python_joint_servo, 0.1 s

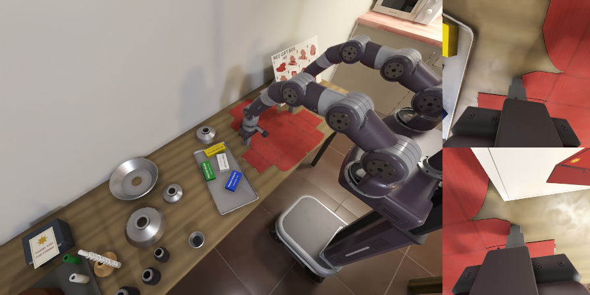R joints 1 70 9 69 0 32 0, 547 -198 12, 0 0 -100, -1 -100 0, 0. L joints -1 67 15 65 -1 32 1, 550 184 12, 2 1 -100, 0 -100 -1, 0. Torso joints 775. Base. Camera 128 723 844, 46 -40 -79, -66 -75 -1
right.servo_j([0.018, 1.226, 0.158, 1.199, -0.007, 0.556, -0.002])
right.gripper.move(0.000)
left.servo_j([-0.012, 1.175, 0.267, 1.129, -0.010, 0.550, 0.021])
left.gripper.move(0.000)
torso.move(0.775)
base.move(0.000, 0.000, 0.000)

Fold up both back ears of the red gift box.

right.servo_j([0.017, 1.228, 0.159, 1.198, 0.003, 0.552, -0.008])
left.servo_j([-0.017, 1.073, 0.343, 1.243, -0.002, 0.354, 0.020])
